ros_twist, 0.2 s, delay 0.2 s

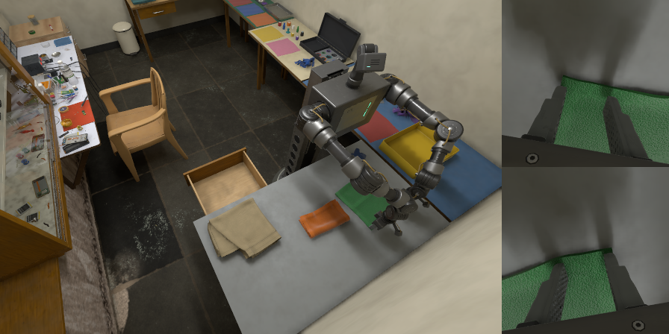R 578 -85 776, -10 -1 -99, 10 -100 0, 40. L 547 108 793, -11 -1 -99, 10 -100 0, 40. Base. Camera 659 -918 2038, -49 28 -83, 49 87 1

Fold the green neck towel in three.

right_twist: {linear: {x: 0.000, y: 0.000, z: 0.000}, angular: {x: 0.00, y: 0.00, z: 0.00}}
right_gripper: {position: 0.040}
left_twist: {linear: {x: 0.000, y: -0.001, z: -0.006}, angular: {x: 0.00, y: 0.00, z: 0.00}}
left_gripper: {position: 0.040}
cmd_vel: {linear: {x: 0.000, y: 0.000}, angular: {z: 0.00}}
